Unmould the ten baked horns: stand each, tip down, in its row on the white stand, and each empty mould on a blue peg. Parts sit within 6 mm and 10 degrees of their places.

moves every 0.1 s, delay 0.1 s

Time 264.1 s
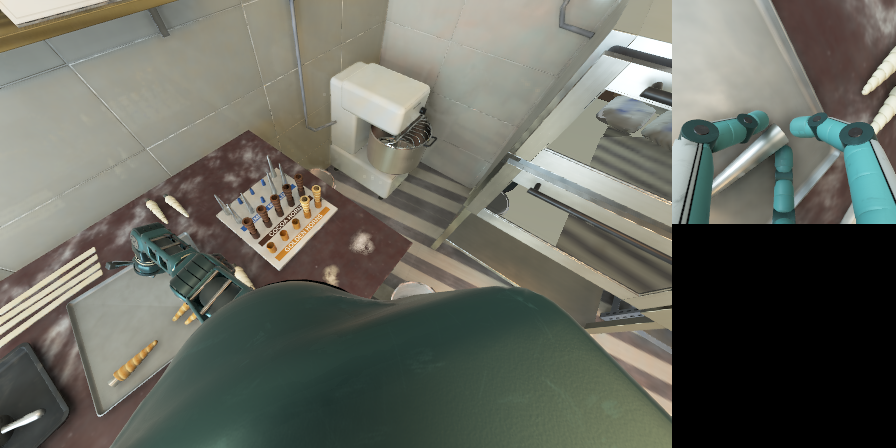C560 R355683326461583541534472590030t500474652i515509649m477513652e437612285

Ri505503502
hold
hold
R503499496501500500500t500503500i498499500m503498499
R508497492502500502500t500503499i496498499m505497498
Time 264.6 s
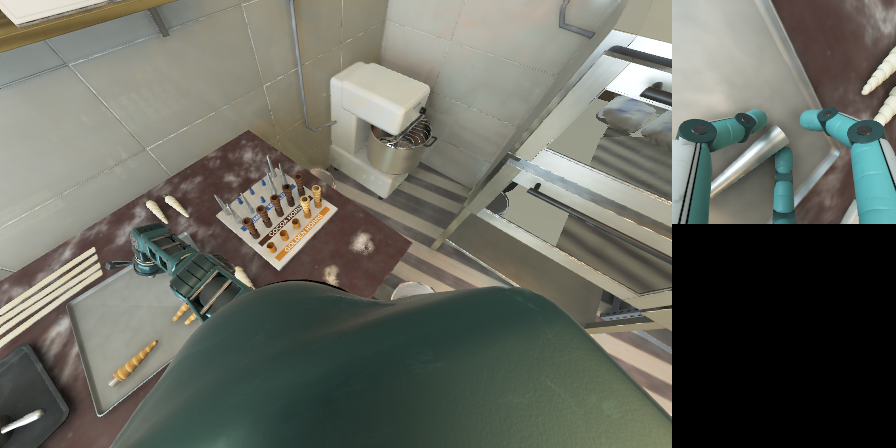C560 R355683326461583541534472590038t500473652i523513652m476514653e437612285

R511498489506500506500t500502500i499499500m502499500
R512499489510500509500t500502499i498499499m503498499
R512501488512501511500t500505499i494497498m506496498
R510501489513501512500t500501500i499500500m501499500
R510502490513501512500t500498501i502501501m498501501
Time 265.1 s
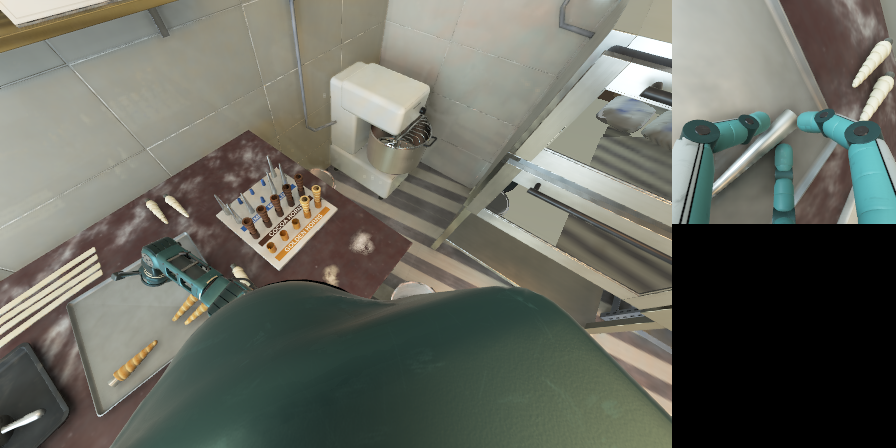C560 R360682322452572551538465585028t500477651i519511651m481511651e451630274

R509503491512501511500t500497501
R506505494508501508500i502501501
R503506497504500504500t500502500i499499500m501499500
R501505499502500502500t500505500i497498500m503498500
R500503500i496498500
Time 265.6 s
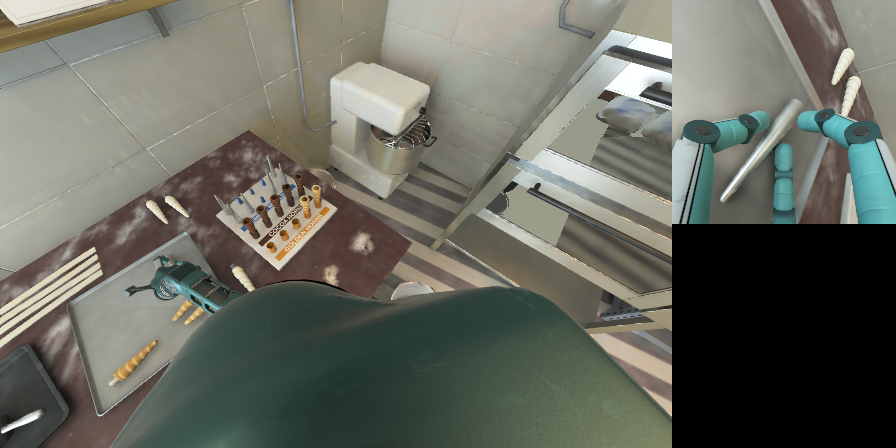C560 R363683318443554562546458578031t500476652i521512652m480512652e463639266

R500503500t500504500m504498500
Rt500504500i496498500m503498500
Rt500504500i496498500m503498500
Rt500499500i499500500m501500500
Rt500503498i497498498m504498498
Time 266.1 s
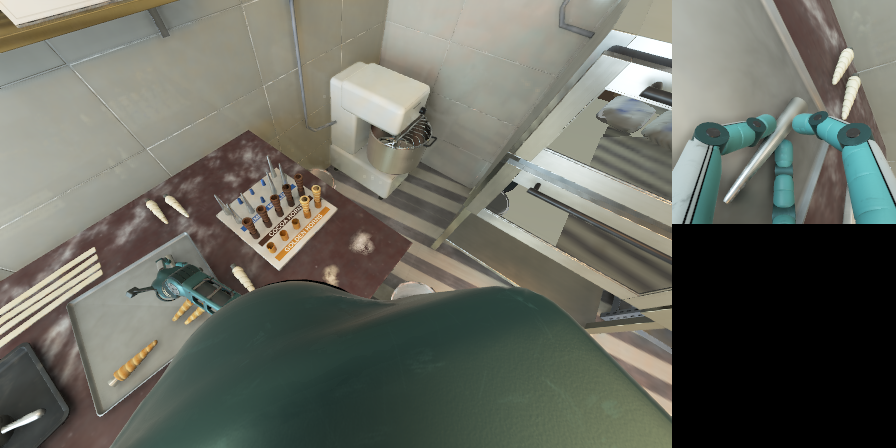C560 R363684318443553563546458578018t500483652i515509652m484509652e463639265

Rt500505497i494497496m507496496
hold
Rt500503499i498499499m504498498
R500499500t500502500i502501502m502499500
R500491500
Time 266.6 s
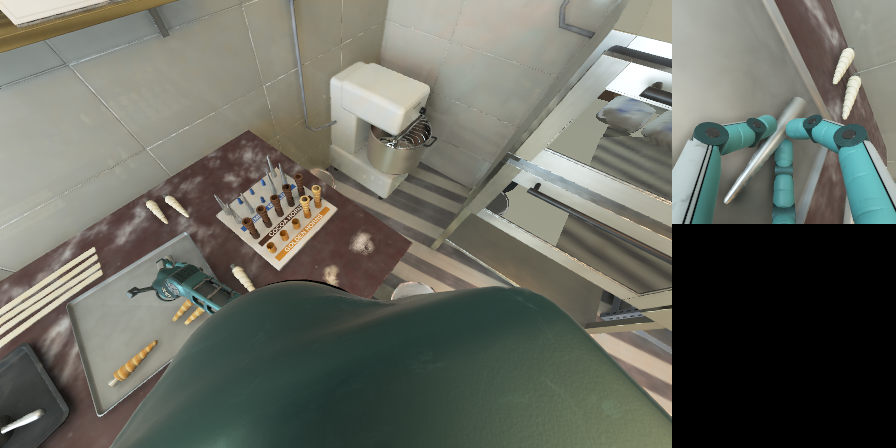C560 R364684318443553563546458578013t500483652i510506649m486508651e463639265

R499482502502499499500
R499478507507497498500t500503499m504498498
R499480512512495497500
R498483516515493497500
R498486518516493496500
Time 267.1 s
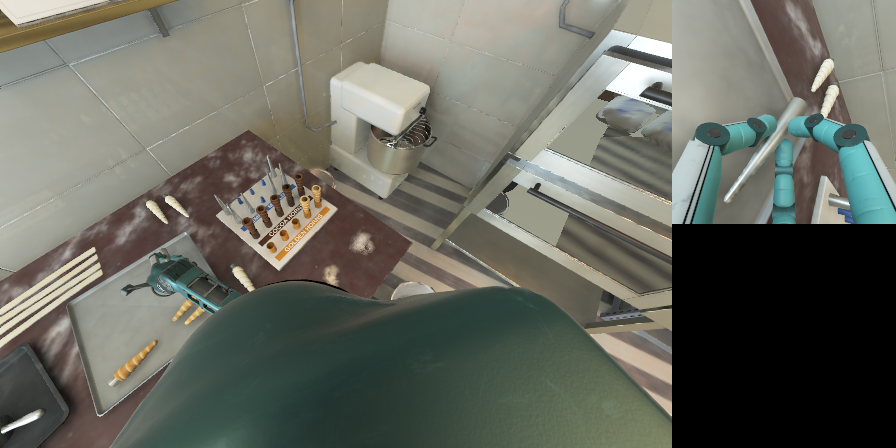C560 R363675321441547565540447575015t500483652i512507651m485509652e463639266

R498488520517493496500
R499488522517493496500
R500489523517493495500
R501489524517493494500
R501489524517493494500
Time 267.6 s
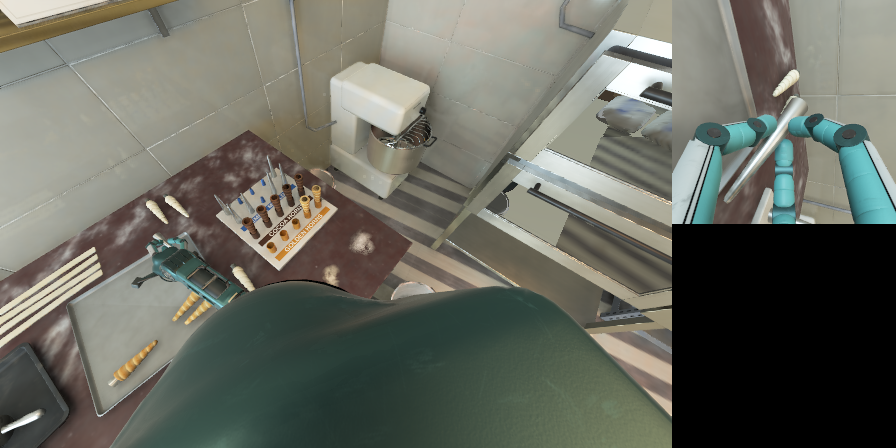C560 R362668333435531569525423558015t500483652i512507651m485509652e461637269

R502490523517494494500
R503489524517494494500
R503489524516494493500
R504488524516494493500
R504488523516494493500
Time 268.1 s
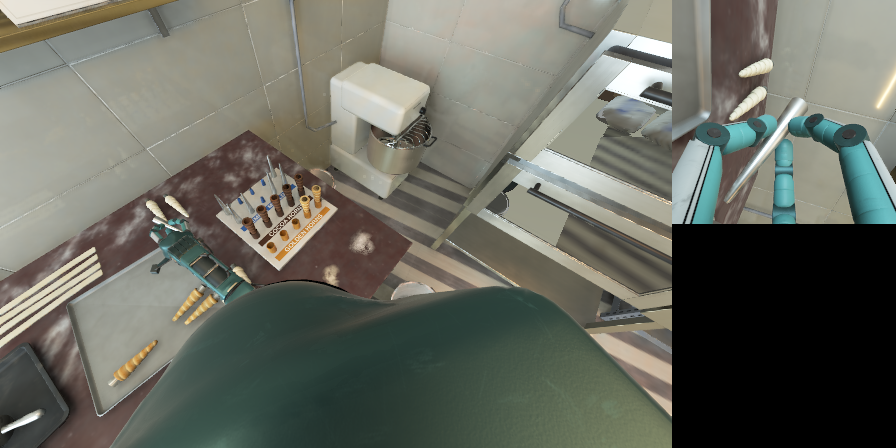C560 R363662346429518568509406534015t500483652i512507651m485509652e460635274

R505488523516494492500
R505487523516495491500
R506486523516495491500
R506485522515495491500
R507485522515495490500
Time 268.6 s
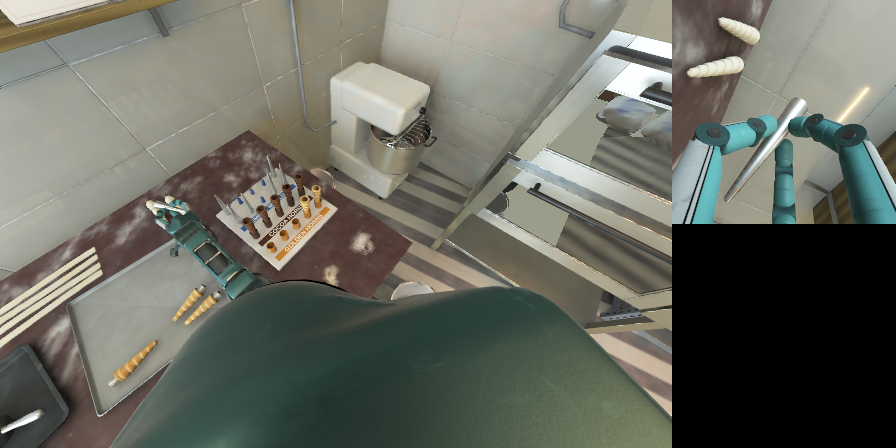C560 R366655358424509564492400505015t500483652i512507651m485508652e459633279

R507484522515495490500
R508483522515495490500
R508485519514496490500
R505490512508498493500
R501496504503499497500
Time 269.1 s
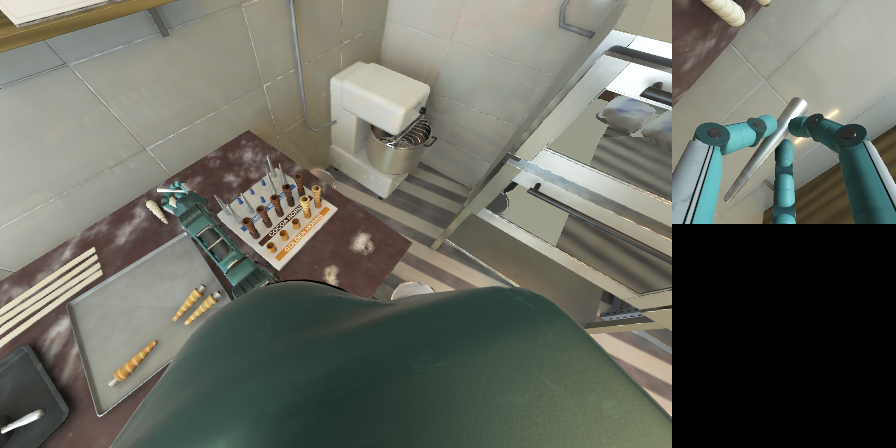C560 R370646369420508559474406477015t500483652i512507651m485508652e459630285

hold
hold
R504493509505498495500
R508486517511496490500
R510483522513496488500
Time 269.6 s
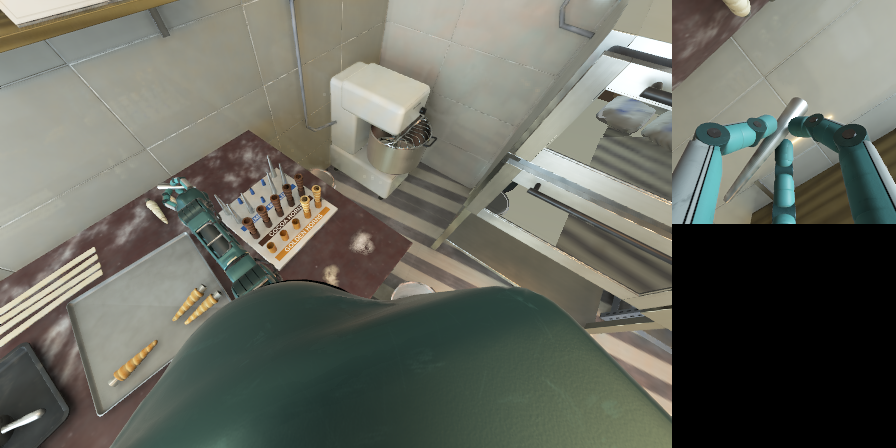C560 R371644372419509558470409471015t500483652i512507651m485508652e459629286

R510484521513496487500
R511484521512496486500
R511485520512497485500
R513488520511497485500
R515490519510497485500
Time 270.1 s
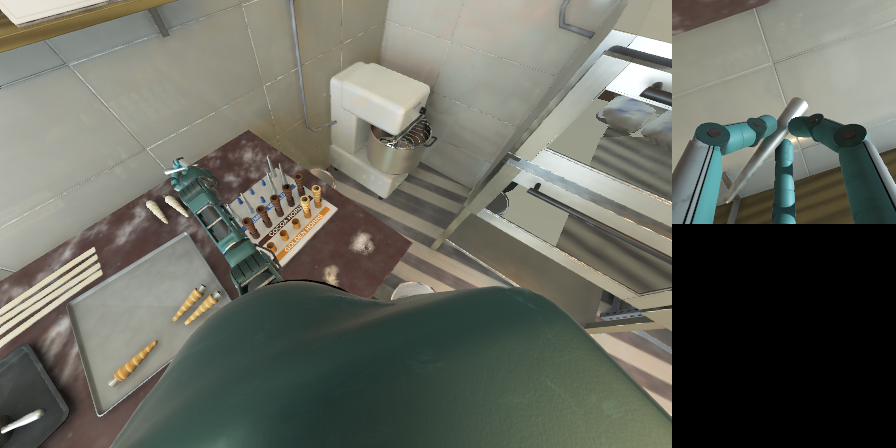C560 R377636383418517554451429449015t500483652i512507651m485508652e458625292

R518494518510497484500
R520498518509497484500
R523503516508497484500
R525507516508497483500
R526510515508497482500
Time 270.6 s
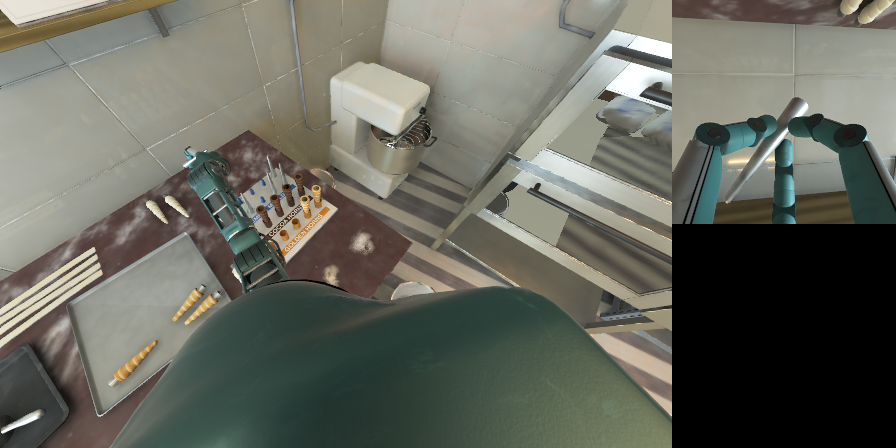C560 R387636392422532553438455436015t500483652i512507651m485508652e460622297

R527512515507497483500
R528514513506497483500t500504498i499499499
R529516513505497482500
R528517512504496482500
R528517512504496482500
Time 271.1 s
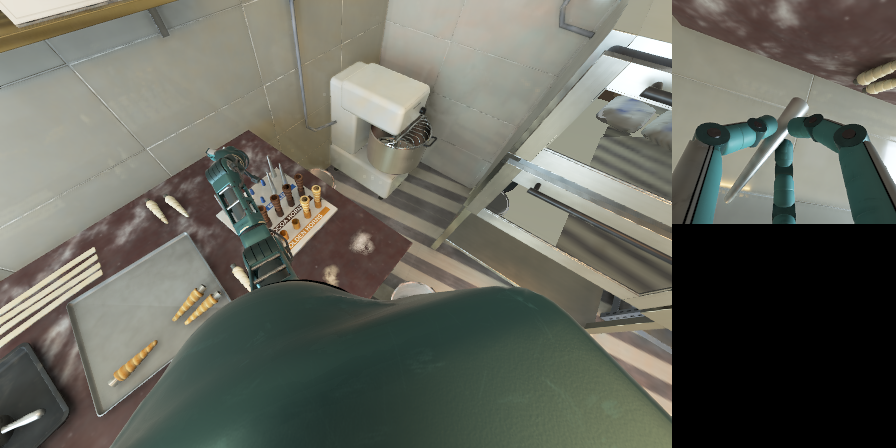C560 R403644400432551553432485428014t500484652i511506650m485509652e464622300

R528517510504497482500
R527517510503497481500
R525517508502496481500
R524515508502496482500
R522515506502496482500
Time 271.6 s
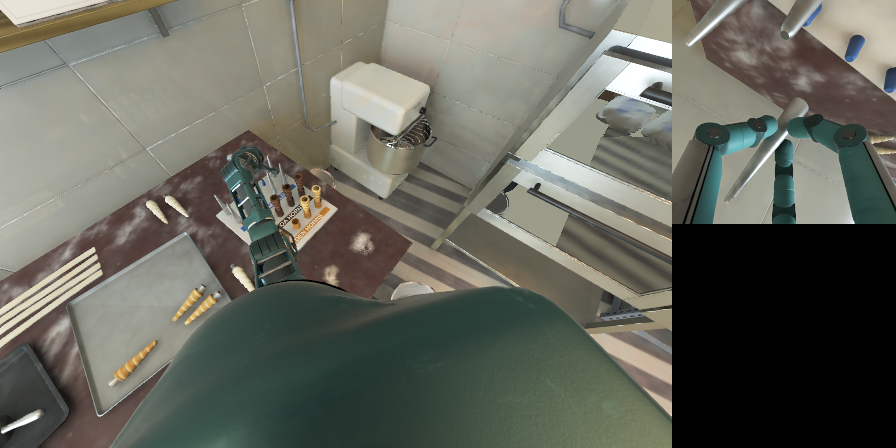C560 R418653405449568552438512423014t500484652i511506650m485509652e467621303

R519514505501496482500
R516512504501496483500
R513509503501497486500
R508505502500498492500
hold
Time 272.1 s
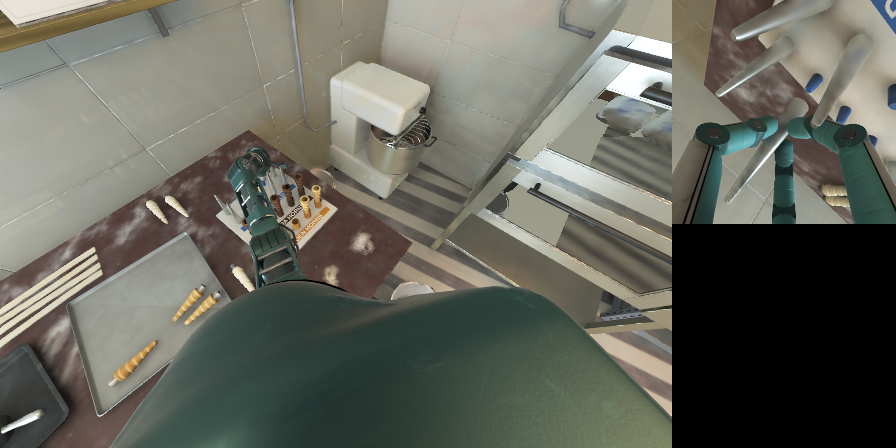C560 R427660407467580551449530419014t500484652i511506650m485509652e467619305

hold
hold
R500500499
R501502499
R501509499
R500516500
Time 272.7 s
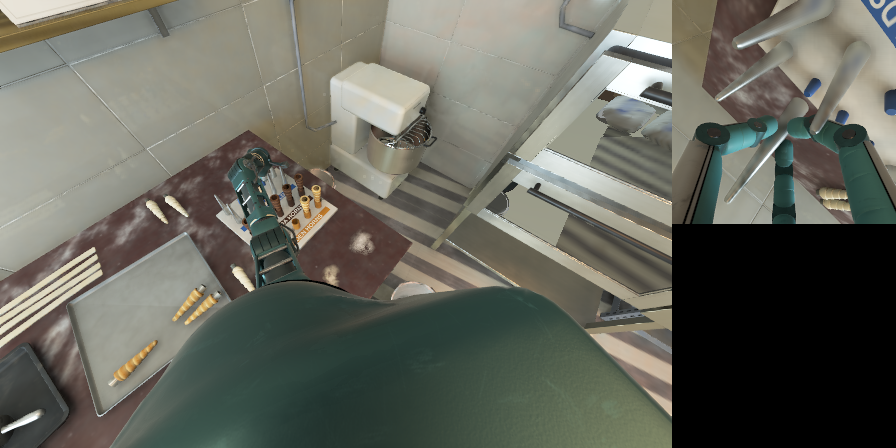C560 R428661407468580550450530419014t500484652i511506650m485509652e467619305

R500522500
R500524501
R500521500
R500514500
R500506500
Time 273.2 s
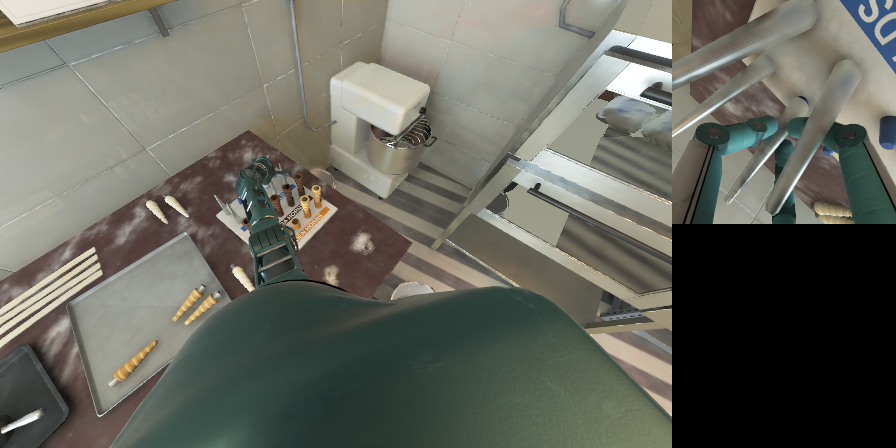C560 R428673407468580550450530419014t500484652i511506650m485509652e467617306

R500501500
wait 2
Rt500502499m503499499
Rt500501500m501499500
Rt500499500i501500500m499500500
Rt500499500i501501500m499501500
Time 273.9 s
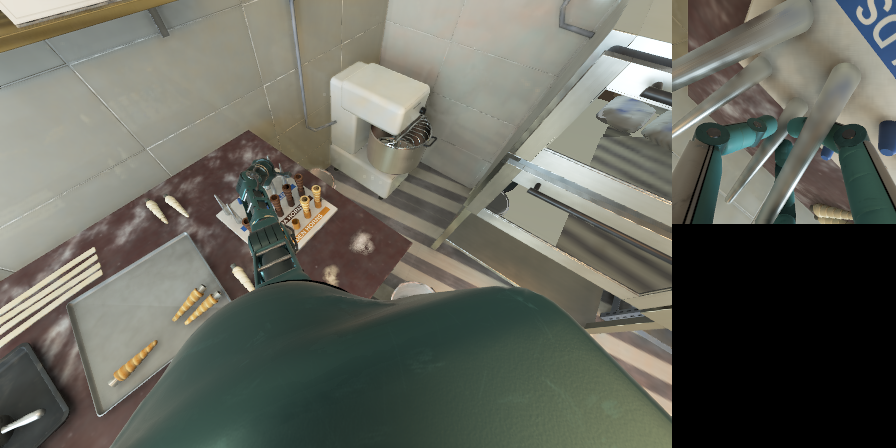C560 R428673407468580550450530419015t500483652i511506650m484509652e467617307

Rt500498499i502501500m498501499
Rt500498499i503502500
Rt500495500i505503501m496502500
Rt500495501i506504502
Rt500496501i506503502m497502501
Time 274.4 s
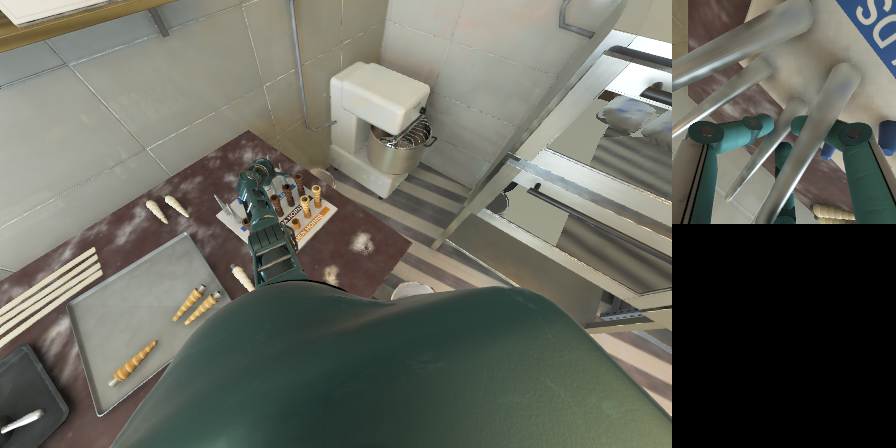C560 R428673407468580550450530419024t500479652i515509650m481511652e467617307

hold
R500499499i503502501
R503494494
R505487487t500497500i503502500m498501500
R505479481t500492500i507504500m493504500
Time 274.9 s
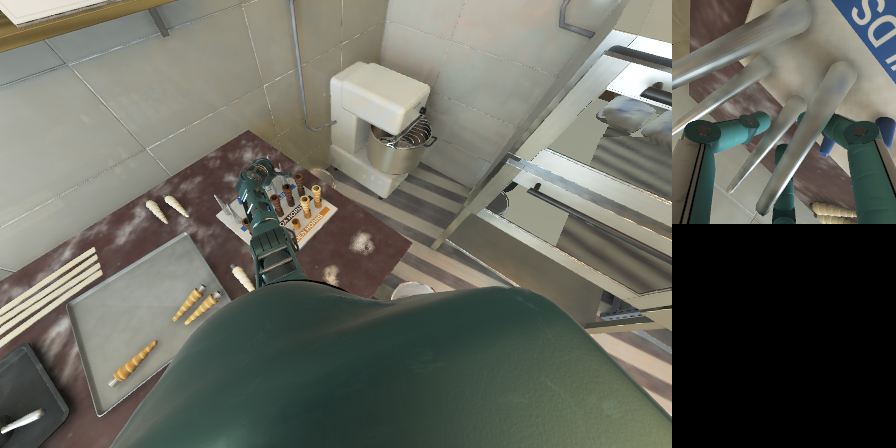C560 R428671405468580550450530419031t500476652i521512652m479512653e467619305

R502472479500498499500t500487500i512507500m488507500
R498471478499496496500
R494473479498494493500t500494500
R490476479498492492500
R489478478498492493500
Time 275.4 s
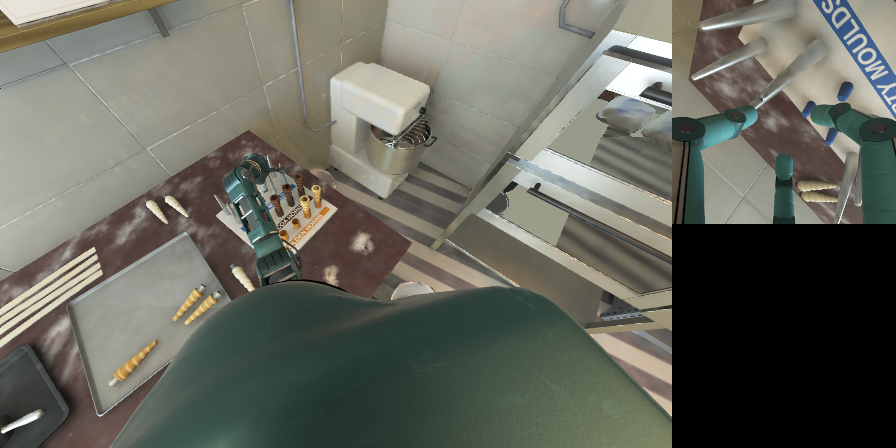C560 R428657394470583547457532416058t500463652i533519652m467519653e470628296

R488479477498492493500
R487480476499492493500
R484484475499492494500
R483487475498492494500
R483491474498492494500
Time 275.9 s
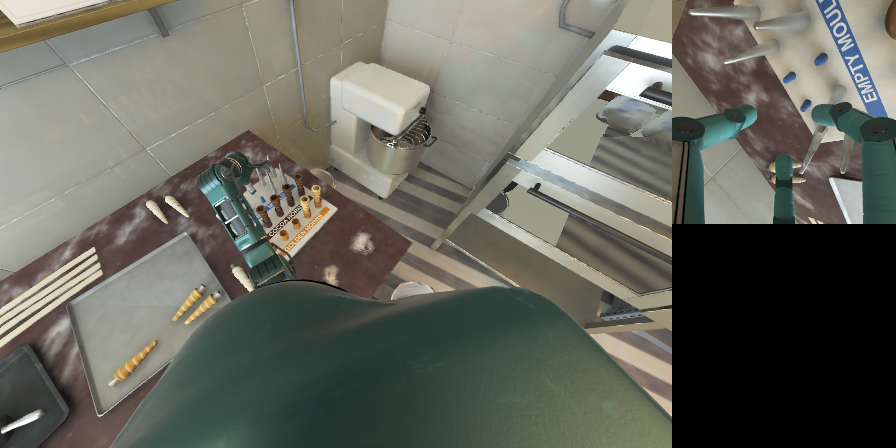C560 R421647381474588541475535410059t500462652i533519652m467519653e466629292

R482493473499493495500
R482497473499493496500
R482499473499492496500
R482500472499492496500
R482501471499493496500
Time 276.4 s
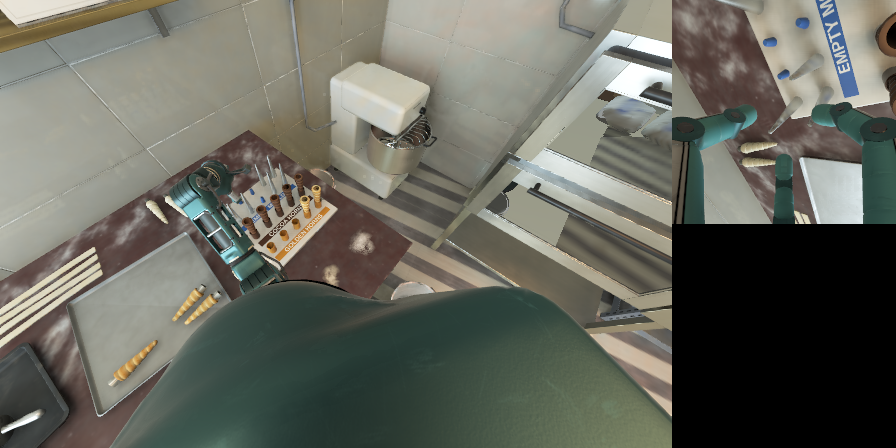C560 R410645365477591535493535406059t500462652i533519652m467519653e461631286

R482502472499493496500
R483503471499493496500
R484503471499493496500
R484504471499493496500
R484504472499493496500
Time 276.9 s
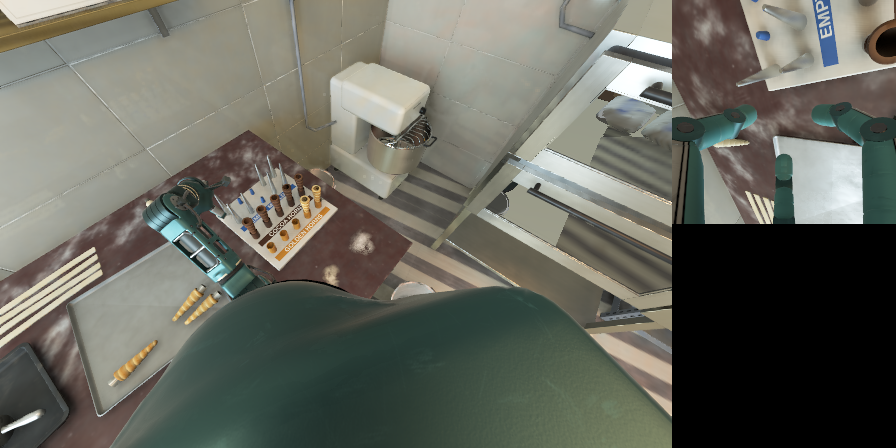C560 R402646351480593532506534406059t500462652i533519652m467519653e459632280

R484504471499493497500
R485505471499493497500
R486505472499493497500
R492503483499495498500
R497501494499498499500
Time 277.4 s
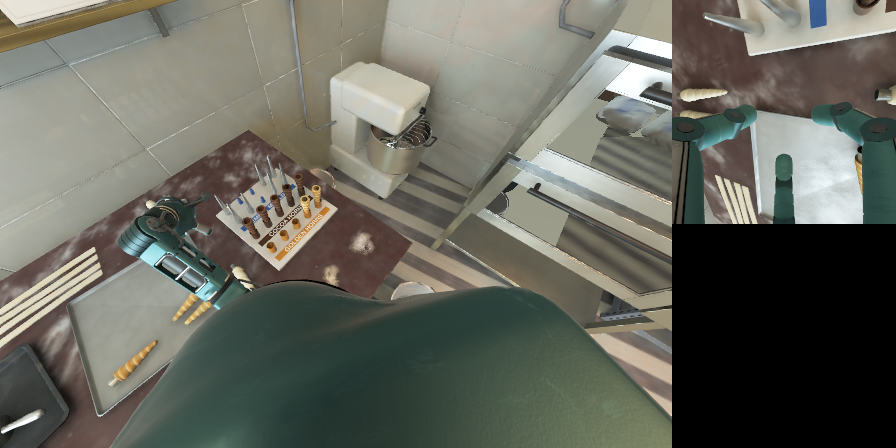C560 R394649336482594528520532407059t500462652i533519652m467519653e457634273

R500500500
hold
R499500498
R494502488500497499500
R489504476499494497500
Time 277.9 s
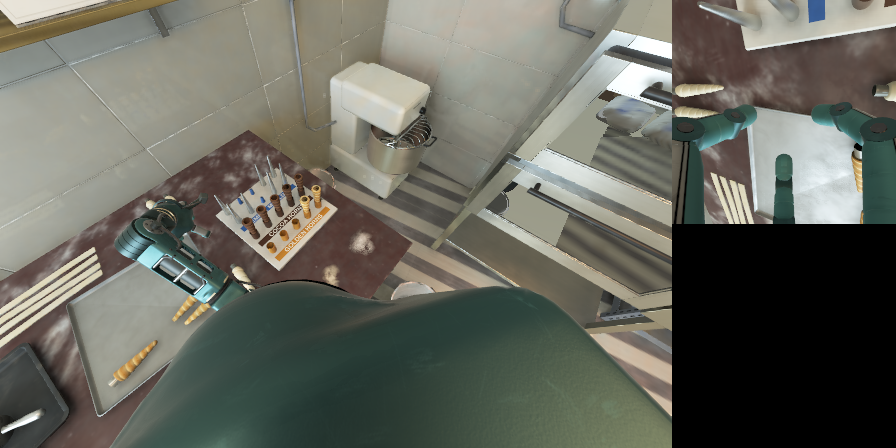C560 R394649334482594527521531407059t500462652i533519652m467519653e456634273

R486505470499493496500
R486506470499493496500
R486507470499493496500
R487506470499493497500
R487506470499493497500
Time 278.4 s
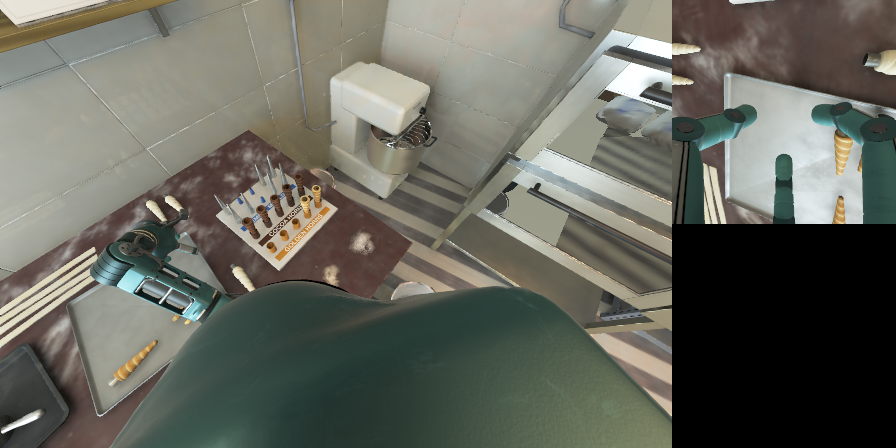C560 R386652319485596524535528410059t500462652i533519652m467519653e454634267

R488506470499493496500
R488506470498493496500
R488506470498493496500
R488506470499493497500
R488506469499493497500
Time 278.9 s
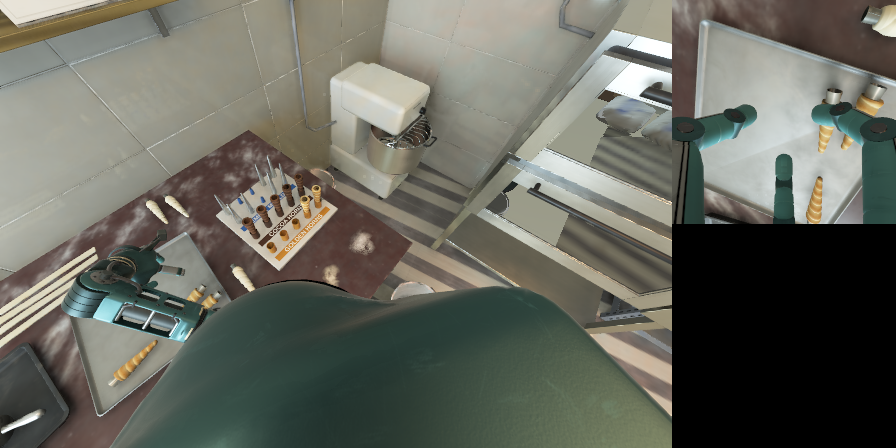C560 R380655302489597520548523415059t500462652i533519652m467519653e451634261

R488507469499493496500
R488507469499493496500
R489506469499493497500
R490506469498493497500
R490507469498493496500
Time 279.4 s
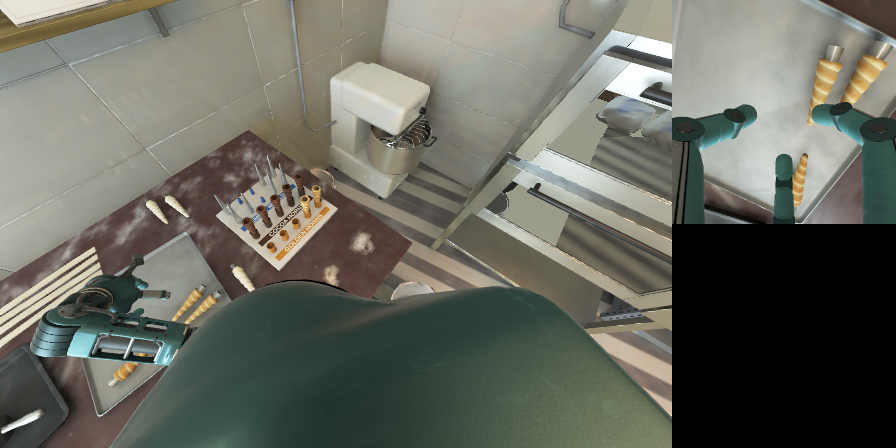C560 R374659286493598518560518422059t500462652i533519652m467519653e449633255

R490507469499492496500
R490507469499492496500
R490507469499492496500
R490507469499493496500
R490507469498492497500
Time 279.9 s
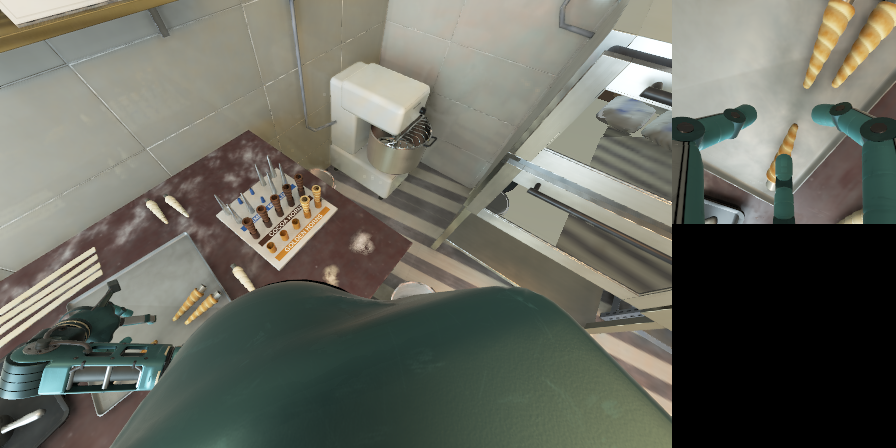C560 R369663269499599515572512431059t500462652i533519652m467519653e445630249

R491508469498492496500
R491509469499491496500
R491509469499490496500
R492511470498490495500
R493511474498491495500
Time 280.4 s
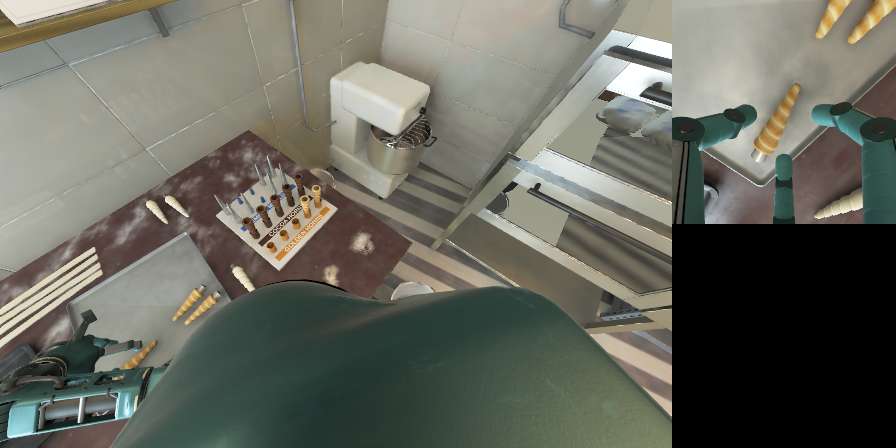C560 R364668252504599513583504444059t500462652i533519652m467519653e440627242

R495510479499491496500
R497506488499494498500
R499502495
hold
hold
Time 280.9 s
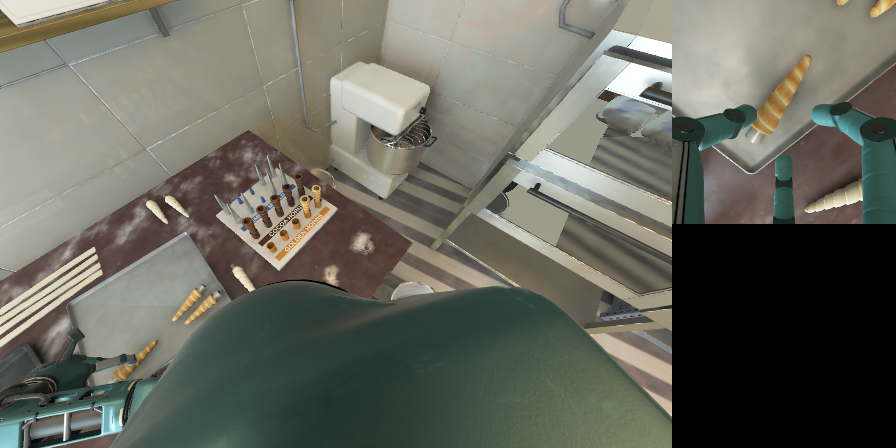C560 R362671244508599512588499453059t500462652i533519652m467519653e437623239

R500509502
R499519503
R500523502
R500521501
R500518500
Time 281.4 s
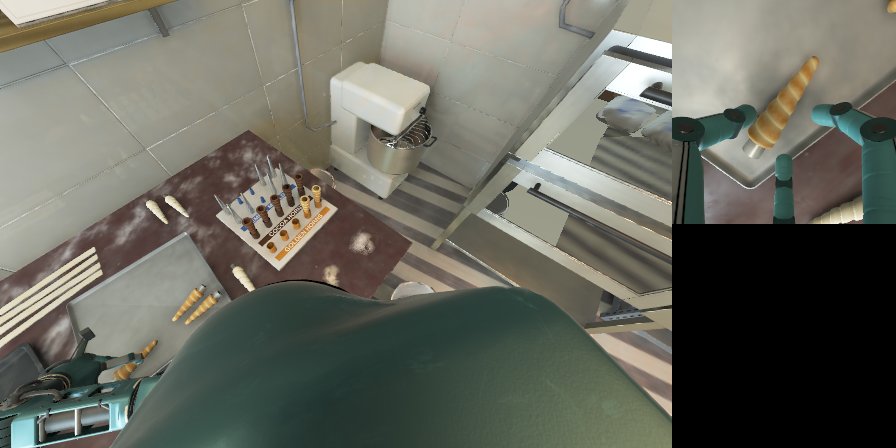C560 R362679245508599512588499452059t500462652i533519652m467519653e438624239

R500514500t500503500i498499500m503498500
R499508500t500505500i496498500m505497500
R499503501t500505500i496498500
R499501502t500504500i496498500m503498500
R499501501t500503499i496498499m504498499
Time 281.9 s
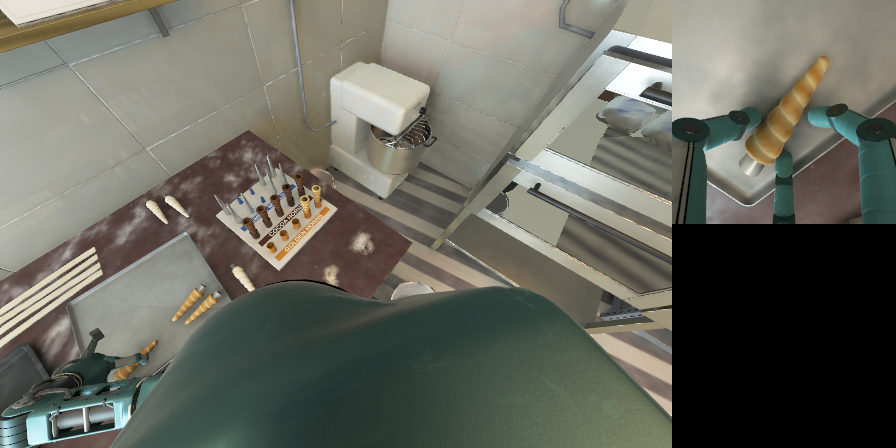C560 R361684245508599512588499452050t500467652i530517652m471517653e438624239

R499501501t500506498i492495497m508495497
Rt500500501i499500500m501500500
Rt500498501m498501501
Rt500499500i501501501m499501501
Rt500505499i495497499m505497499
